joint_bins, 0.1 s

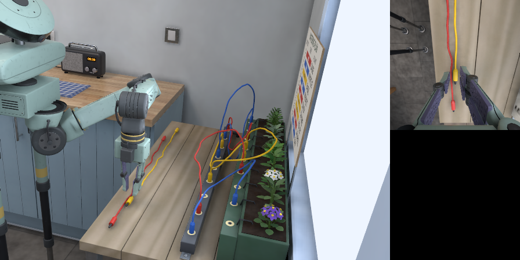R joints -35 114 70 112 -120 -98 11, 583 -185 51, 0 0 -100, 100 -6 0, 21. Torso joints 572. Base. Camera 849 -1046 628, -11 91 -40, 98 16 10

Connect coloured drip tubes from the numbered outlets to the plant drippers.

128 128 129 128 128 128 128 45 128 128 128 128
